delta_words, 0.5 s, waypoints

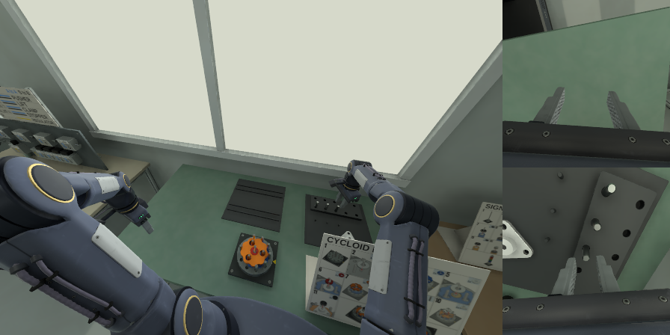R 439 671 513, 0 100 0, -15 0 99, 28. L -406 580 336, 0 100 0, -87 0 49, 60. Base. Camera 762, 0 65 76, 100 0 0

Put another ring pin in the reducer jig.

R right 1 down 28 tipaway 0 L right 0 B500500500
